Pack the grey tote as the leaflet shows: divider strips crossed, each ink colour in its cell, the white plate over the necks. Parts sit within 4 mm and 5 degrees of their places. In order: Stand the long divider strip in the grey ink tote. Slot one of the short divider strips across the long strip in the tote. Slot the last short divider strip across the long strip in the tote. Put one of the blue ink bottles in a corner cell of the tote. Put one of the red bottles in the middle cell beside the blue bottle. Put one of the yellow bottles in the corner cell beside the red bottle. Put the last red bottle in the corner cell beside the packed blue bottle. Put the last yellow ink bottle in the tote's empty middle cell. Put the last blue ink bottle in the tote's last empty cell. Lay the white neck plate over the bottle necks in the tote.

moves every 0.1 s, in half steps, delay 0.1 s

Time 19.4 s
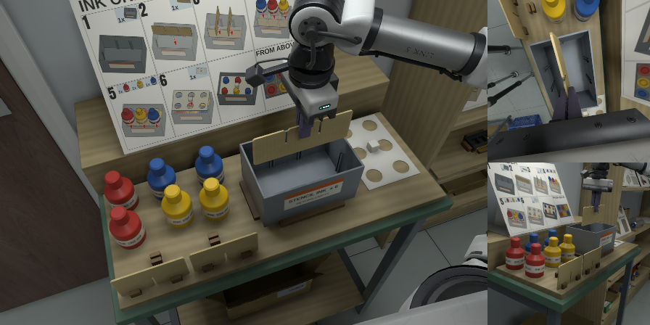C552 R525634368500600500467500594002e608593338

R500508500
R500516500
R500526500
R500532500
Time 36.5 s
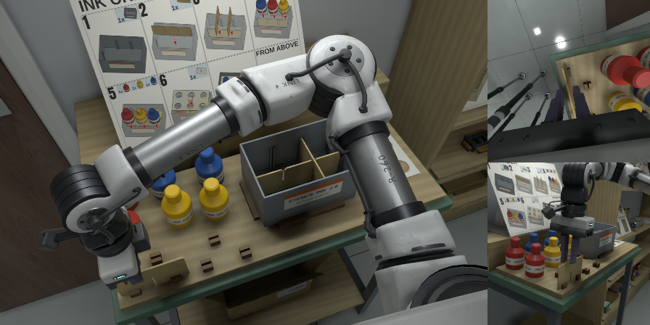C552 R452659314500600500467500594016e531591354

R500526500
R500512500
hold
hold
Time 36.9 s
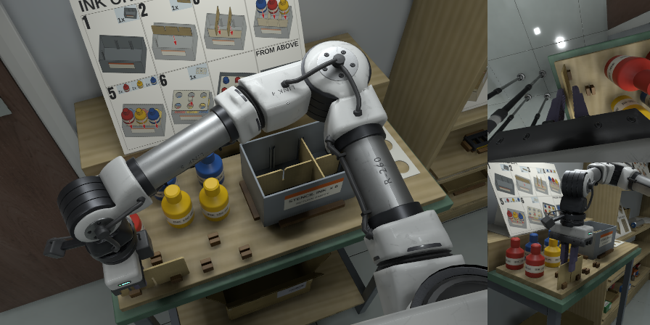C552 R451664313500600500467500594016e530593355

R500500500500500503484
hold
R500500500500500500500
hold
hold
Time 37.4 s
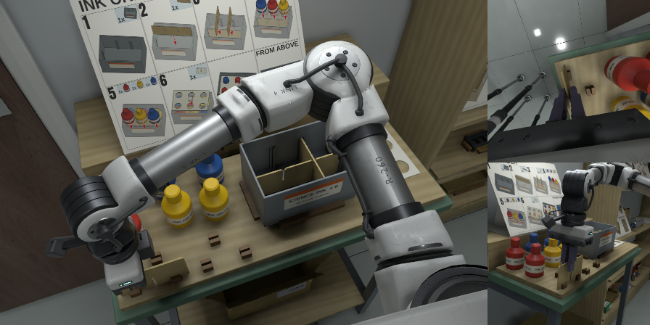C552 R452664313499600500467499594003e531594355

hold
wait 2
R500488500
R501472502
R501446502
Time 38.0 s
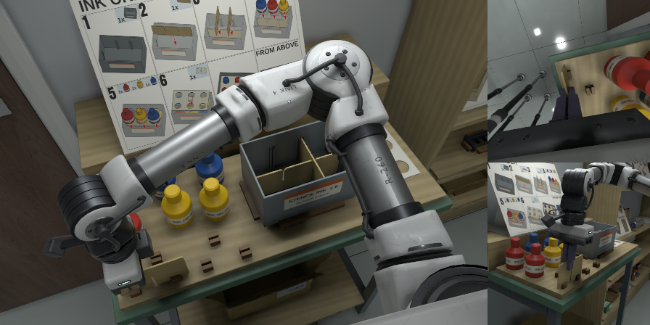C552 R451662313500600500467499594002e531593355

R505426504500496500500
R520412513500488500500
R534412522500478500500
R547428533500470500500
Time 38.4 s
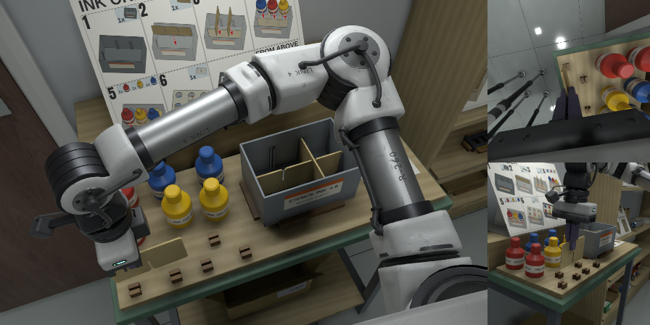C552 R454647315499600501462499592002e535587354

R552448536500464497500
R556464538500462497500
R556474538500462500500
R556482538500464500500
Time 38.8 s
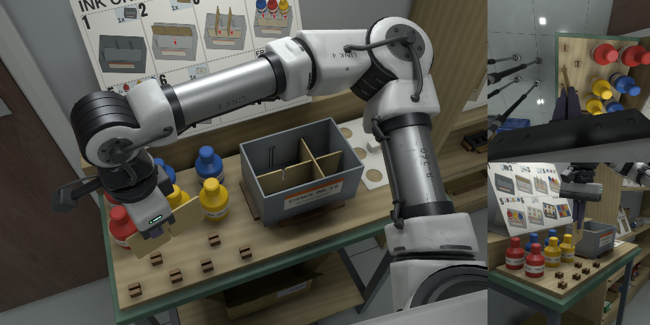C552 R465636323499600501440499580002e547585355

R555486541500462497500
R554490539500462497500
R554494539500462500500
R557498540500464500500
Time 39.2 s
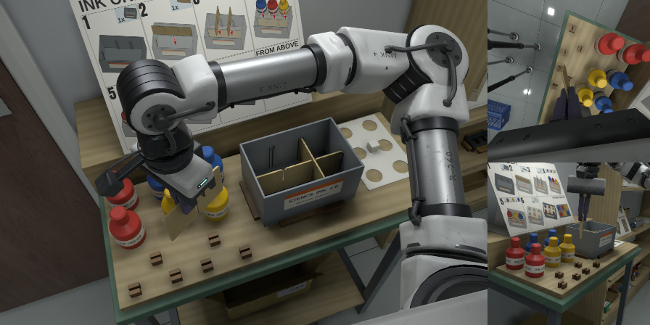C552 R477633331500600500420500560002e560589356

R557498540500464500500e564514492
R554500539502462499500e564498485
R554500539502462499500e562500483
R554500539499462498500e562494479
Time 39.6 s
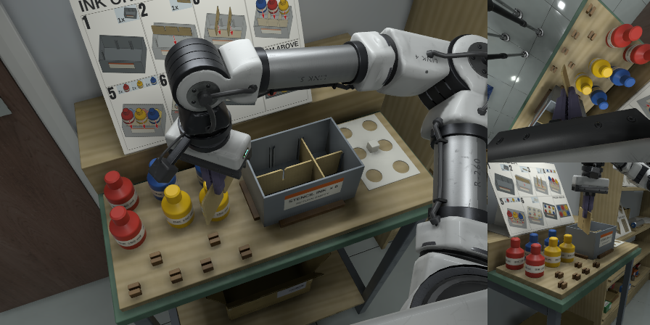C552 R487633338499600500408499540002e574593355

R554500539499462498500e563496478
R556500538500462500500e559498476
R556500538500462500500e560496473
R557500540500464500500e555502474
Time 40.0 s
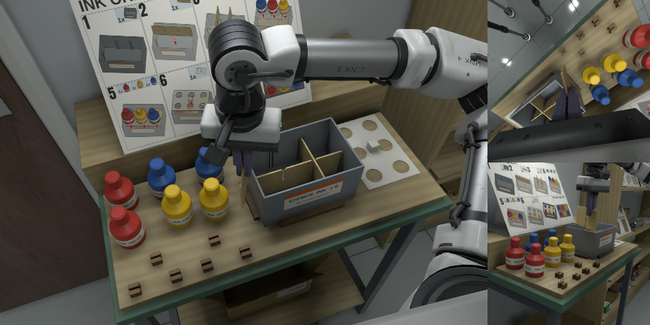C552 R500633347499600500400499510002e587593351

R555500541502464499500e550500473
R554502539502462499500e547494470
R553502538502462499500e544500472
R549502533500468500500e538500474
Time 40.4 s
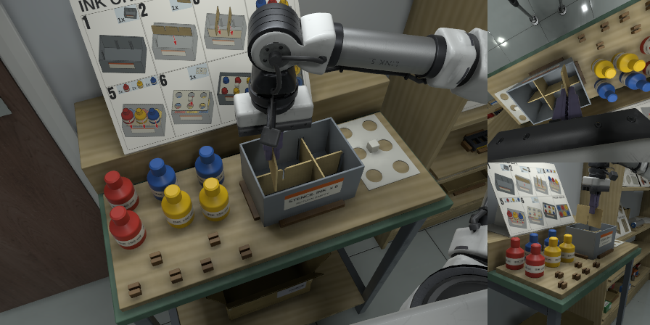C552 R512633356500600500401500483002e598592345

R540502527500474500500e531490475
R523502518500484500500e517486482
R508504507
hold
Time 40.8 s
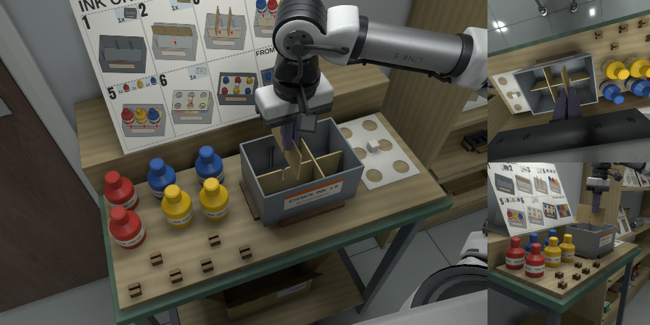C552 R519634361500600500405500467002e605591340

hold
hold
R499506498
R499516498499500498500
R500526500
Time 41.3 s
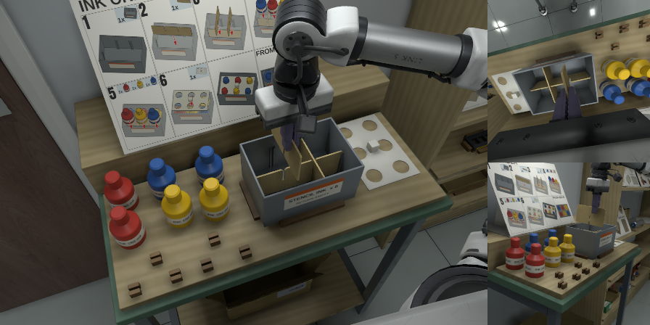C552 R518634361500600500405500468002e605592340

R500532500
R500534500
R500534500
R500534500
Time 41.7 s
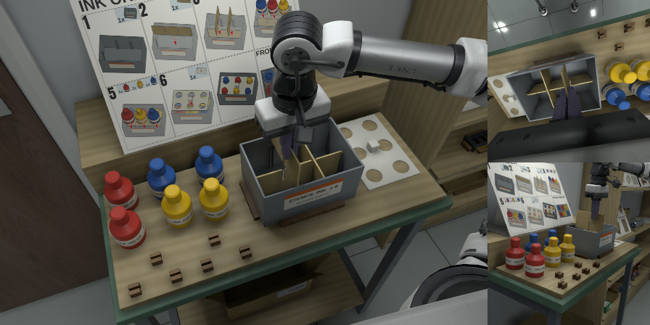C552 R518641360500600499405500467002e605594341

R500536500
R500534500
R500534500
R500534500
